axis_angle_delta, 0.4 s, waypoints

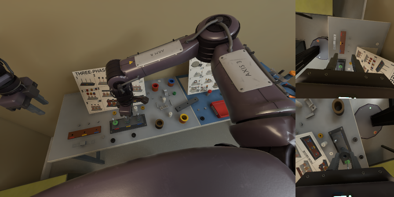R 409 12 186, 0 0 -100, -96 29 0, 31. L 455 356 313, 0 0 -100, 100 -2 0, 41. Base. Camera 126 -15 711, 55 -14 -82, -24 -97 0

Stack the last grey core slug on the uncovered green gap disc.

right position: 0.1 0.0 0.0; gripper: 2.1
left position: 0.1 0.0 0.0
base: 2.3 0.0 8.1
